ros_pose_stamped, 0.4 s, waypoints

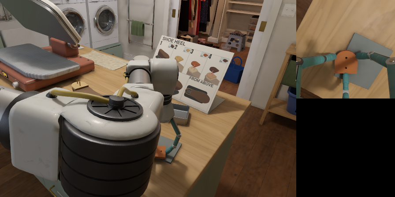R 489 -425 28, 0 0 -100, 100 7 0, 51, tips 0 -31 199, 29 17 199, -27 16 199. Base. Camera 44 -702 543, 69 51 -51, 61 -79 4
pose: {position: {x: 0.4889, y: -0.4249, z: 0.0281}, orientation: {x: 0.683, y: 0.730, z: -0.001, w: 0.001}}
gripper: {position: 0.0511}
thumb: {thumb_x: 0.0000, thumb_y: -0.0310, thumb_z: 0.1987}
index: {index_x: 0.0286, index_y: 0.0170, index_z: 0.1990}
middle: {middle_x: -0.0273, middle_y: 0.0161, middle_z: 0.1991}
base: {forward: 0.0000, left: 0.0000, turn_left: 0.000}

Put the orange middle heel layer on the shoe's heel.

pose: {position: {x: 0.4889, y: -0.4163, z: 0.0625}, orientation: {x: 0.683, y: 0.730, z: -0.001, w: 0.001}}
gripper: {position: 0.0363}
thumb: {thumb_x: 0.0000, thumb_y: -0.0158, thumb_z: 0.1953}
index: {index_x: 0.0078, index_y: 0.0043, index_z: 0.1936}
middle: {middle_x: -0.0070, middle_y: 0.0041, middle_z: 0.1935}
base: {forward: 0.0001, left: 0.0001, turn_left: 0.000}
